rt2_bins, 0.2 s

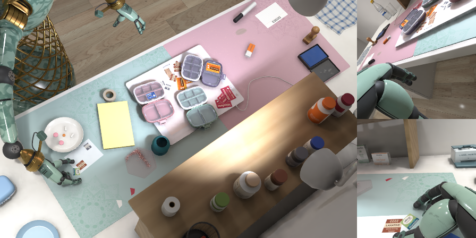R 375 -593 11, 64 44 -63, 58 -82 3, 34, tips 17 6 105, 14 69 106, 5 36 62. L 426 -19 24, 0 0 -100, -100 0 0, 81, tips 13 10 103, 18 -89 104, 3 -89 105. Camera 534 -1010 1363, 9 44 -89, 97 15 17

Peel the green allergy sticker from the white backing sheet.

0 128 129 127 128 128 128 164 128 128 128 128 128 128 128 128 128 128 128 128 128 128 128 0 128 128 128 128 128 128 128 128 128
